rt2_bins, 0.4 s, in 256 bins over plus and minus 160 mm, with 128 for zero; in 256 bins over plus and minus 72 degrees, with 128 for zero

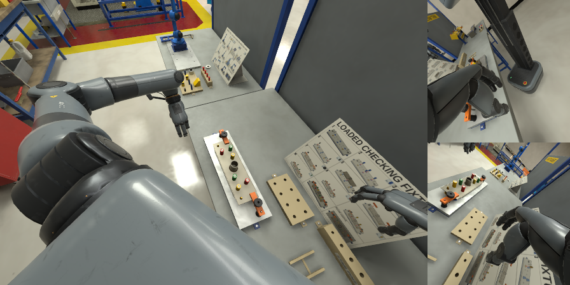R 418 -294 251, 0 0 -100, 61 80 0, 70, tips 17 3 124, 28 90 125, 6 90 124, -13 41 66. L 400 430 144, 0 0 -100, 50 87 1, 42, tips 17 -17 124, 26 -76 125, 6 -76 124, -13 -40 66. Base. Camera 108 39 730, 46 31 -83, 55 -83 0

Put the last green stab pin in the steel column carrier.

0 113 103 120 128 128 124 68 128 128 128 128 128 128 128 128 128 128 128 128 128 128 128 128 128 128 142 128 128 128 128 128 128 128 128 128 128 128 128 128 128 128
